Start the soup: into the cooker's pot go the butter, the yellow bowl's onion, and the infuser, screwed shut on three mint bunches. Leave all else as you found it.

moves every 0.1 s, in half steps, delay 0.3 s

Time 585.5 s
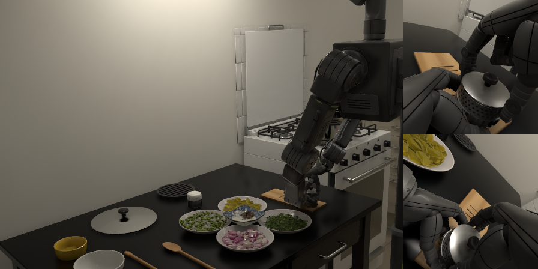C513 R606662673500600500430500572055t514503605i520570605m505571605r492536547l482535543e666574700 L606673673575554539546500411048t512494605i519433605m505432605r491464547l482465542e576598584

Rt500500501i499500500m500499500
Rt500499500i500501500m500501500
Rt500499500i500502500m500502500
Rt500499500i500502500m500502500
Rt500498500i500502500m500502500
Rt500497500i500503500m500503500
Rt500499500
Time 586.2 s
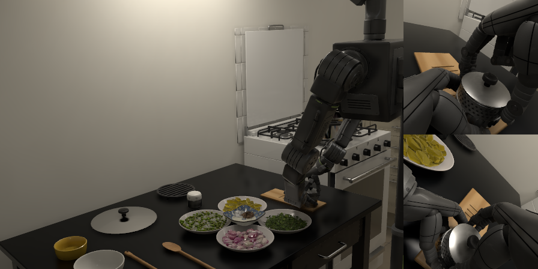C513 R606662673500600500430500572060t514501605i521573605m505573606r492536547l482535543e666574700 L605673673575554539546500411048t512494605i519433605m505432605r491464547l482465542e576598584

R501496498500490500500t500502500
R501494498500476500500
R501490498500450500500i499500500e508468521
R499488496500424500500t499500500i499503500m500503500r500499502l500500501e511450530
R499486496500398500500r500498503l500500502e509436537
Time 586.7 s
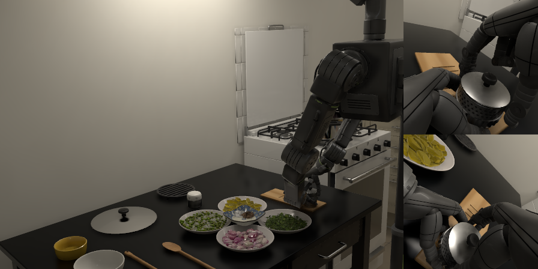C513 R606662673500600500429500571064t514499605i521576605m505576606r492536547l482535543e666574700 L605673673575554539546500411048t512494605i519433605m505432605r491464547l482465542e576598584

R501486498500378500500r500497503l500499502e501430537
R501488498500366500500r500498503l500499502e485428536
R504492499500360500500t500499500r500500502l501498503e463434530
R501494498498358501500r500500502
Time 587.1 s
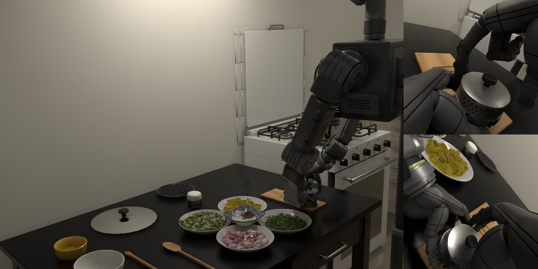C513 R606660673500600500408500540065t513501605i520578605m505578606r492535549l482535543e667567704 L605673673575554539546500411048t512494605i519433605m505432605r491464547l482465542e576597584

R502496499499358498500r500500502l501499503
R502496499499358498500
R502496499499358498500r500500502e421492494
R501498498499358498500l500500501e433516484
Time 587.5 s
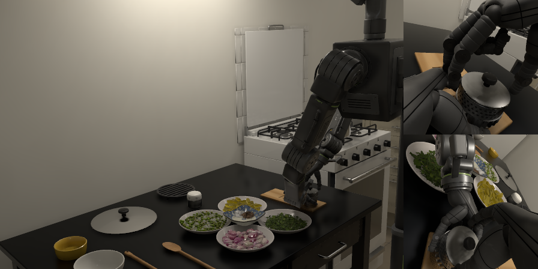C513 R605659672499600500407499464067t513500605i520579605m505579606r492534552l482533547e663557709 L605673673575554539546500411048t512494605i519433605m505432605r491464547l482465542e576597585

R502498499501358498500l500500501e435528477
R502502501501358498500r500500501l500500501
R501506502502358499500l500500501e416530462
R500510500501366498500
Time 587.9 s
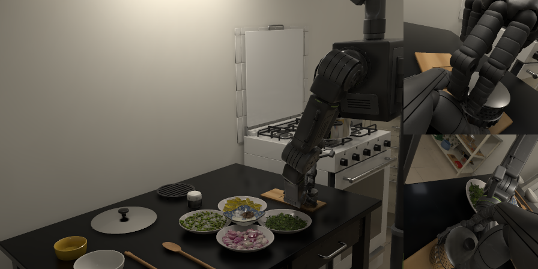C513 R605659672499600499462499408067t513499605i520579605m505579605r492533554l482533549e651554709 L605673673575554539546500411048t512494605i519433605m505432605r491464547l482465542e576597584

R499512496502378499500r500501501
R499512496502398499500
R499508496502424499500
R499506496502450499500
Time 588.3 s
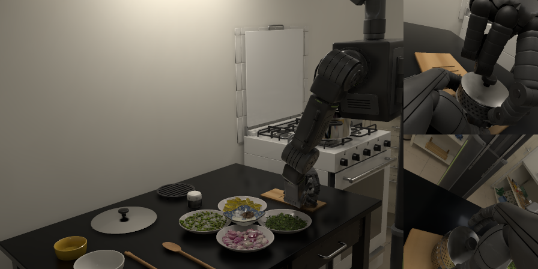C513 R606660673499600499540500408067t513499605i520579605m505579606r492533555l482532550e639559703 L605673673575554539546500411048t512494605i519433605m505432605r491464547l482465542e576597584

hold
hold
hold
Rt499500499
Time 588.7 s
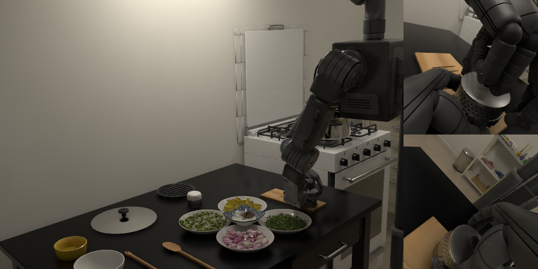C513 R606662673500600500579500438067t513499605i520579605m505579606r492534556l482532550e629560698 L605673673575554539546500411048t512494605i519433605m505432605r491464547l482465542e576597585

hold
hold
hold
hold
R501500498
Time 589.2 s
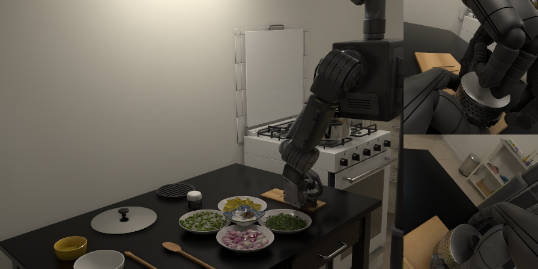C513 R606662673500600500581500442067t513500604i520579605m505579606r492534556l482532550e628561697 L605673673575554539546500411048t512494605i519433605m505432605r491464547l482465542e576597585

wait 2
Rt500507501i500495500m500495500
hold
Ri500495500
Rt500499500i500495500m500495500
Ri500495500m500495500
Rt499500500i500499500m501500500
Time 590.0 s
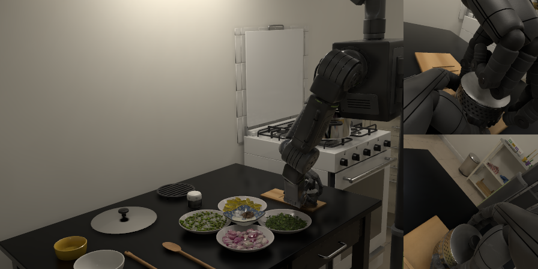C513 R606662673500600500581500442061t513502605i520576605m505576606r492534556l482532550e628561697 L605673673575554539546500411048t512494605i519433605m505432605r491464547l482465542e576597585

R501498498t500512500i500497500m500497499r500500499l500500499
Rt501523499i499493500m500493499r500500497l501500498
Rt501529497i499488500m500488498
Rt501527497i499488499l501500498
R501498498500508500500t501527497i499486499m500487498r500500498l501500498
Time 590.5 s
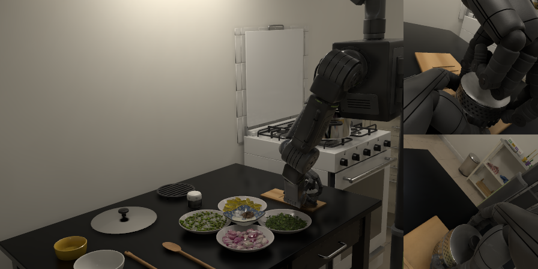C513 R606662673500600500581500442058t513502605i520572605m505573606r492534556l482532550e628561697 L605673673575554539546500411048t512494605i519433605m505432605r491464547l482465542e576597585

R501500496500526500500t501527496r500500498
R501500496500554500500i499487499r500500498l500500498e544516516
R501500496500582500500r500500498l500500498
R501500498500606500500
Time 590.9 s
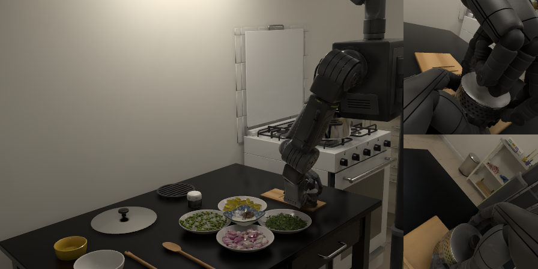C513 R606662673500600500581500441055t513504605i520572605m505572605r492534553l483533547e629561698 L605673673575554539546500411048t512494605i519433605m505432605r491464547l482465542e576597584

R502500499498624501500r500500498l500501498
R499500498498634501500
R499500498498638501500t504528497r500501498
R500498500500638500500
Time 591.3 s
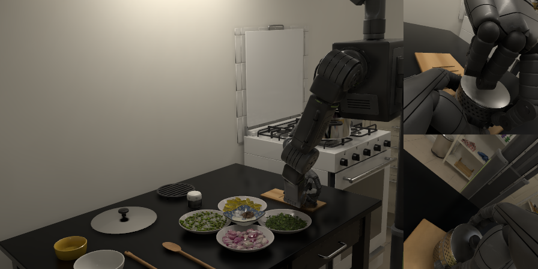C513 R606662672500600501552501415055t512504605i520571605m506572605r492534550l483533545e637562701 L605673673575554539546500411048t512494605i519433605m505432605r491464547l482465542e576597584

R500498500500638500500
R499498498501638502500
R495500497499640502500t506527497r499501499l500501499
R494500500499640502500e490476509
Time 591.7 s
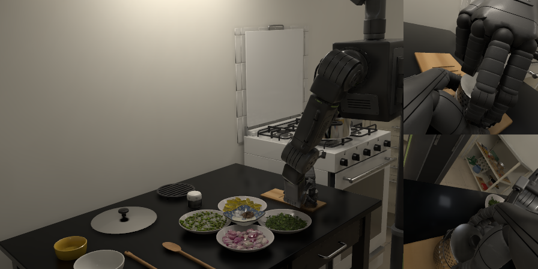C513 R606662672501600500478500402055t512504605i520571605m506572605r492534548l482534544e654562706 L605673673575554539546500411048t512494605i519433605m505432605r491464547l482465542e576597584

R498500501500640500500e508504500
R501500504502640499500e547540484
R507500504503638497500
R509500504503634495500t505529496m498489498r500501499l500501500
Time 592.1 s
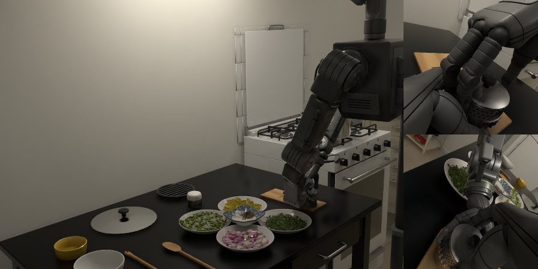C513 R605662672499600498416499446055t513504605i521571605m506572605r492535548l482534543e659558708 L605673673575553539546500411048t511494605i519433605m505432605r491464547l482465542e576597585

R509500502501626498500
R504500499501608498500
R504500499502582499500
R502500499502554499500 Lt506464492i499517497
